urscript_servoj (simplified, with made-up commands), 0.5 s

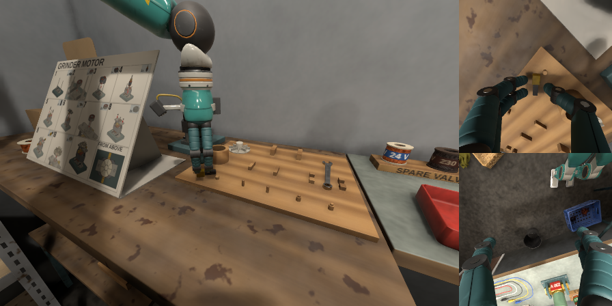R joints 78 111 -53 131 113 -88 -47, 304 -357 195, 0 0 -100, 0 100 0, 126, tips 0 -75 146, 12 74 147, -12 74 147. L joints 114 91 -120 125 -87 60 106, 360 330 45, 0 0 -100, 57 82 0, 24, tips 0 22 145, 12 -20 147, -12 -20 147. Torso joints 471. Base. Head 44 23. Camera 174 65 199, 66 65 -38, 70 -71 0
right: servoj([1.3678, 1.9309, -0.9278, 2.2895, 1.9711, -1.5406, -0.8160])
right: rq_move(0)
right: set_thumb([0.000, -0.075, 0.146])
right: set_index([0.012, 0.074, 0.147])
right: set_middle([-0.012, 0.074, 0.147])
left: servoj([1.9891, 1.5804, -2.1002, 2.1898, -1.5123, 1.0434, 1.8576])
left: rq_move(206)
left: set_thumb([0.000, 0.022, 0.145])
left: set_index([0.012, -0.020, 0.147])
left: set_middle([-0.012, -0.020, 0.147])
set_torso([0.471])
set_base([0.000, 0.000, 0.0000])
set_head([0.7752, 0.3950])

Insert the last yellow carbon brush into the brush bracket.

left: servoj([1.9569, 1.5615, -2.1060, 2.1825, -1.5397, 1.0123, 1.8714])
left: rq_move(205)
left: set_thumb([0.000, 0.022, 0.146])
left: set_index([0.012, -0.019, 0.147])
left: set_middle([-0.012, -0.019, 0.147])
set_base([0.000, 0.000, 0.0004])
